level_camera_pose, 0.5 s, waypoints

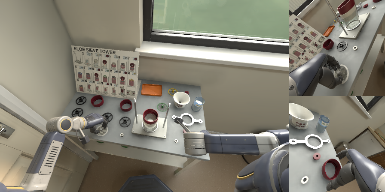R 253 630 208, 0 100 0, 87 0 50, 92, tips 15 -6 125, 24 101 125, 7 100 125, -10 40 66, -21 39 59. L -237 659 292, 0 100 0, -64 0 -77, 24, tips 15 -26 124, 23 -65 125, 6 -66 125, -10 -40 66, -21 -39 59. Base. Head -5 52. Camera 683, 0 78 62, 100 0 0
R563658302500600500587500550092t500500500i500500500m500500500r500500500l500500500 L441665323500600500436500423024t500500500i500500500m500500500r500500500l500500500 B500500500 E500500

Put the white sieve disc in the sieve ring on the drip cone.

L441665323500600500436500423015t500495500i500506500m500506501l500501500
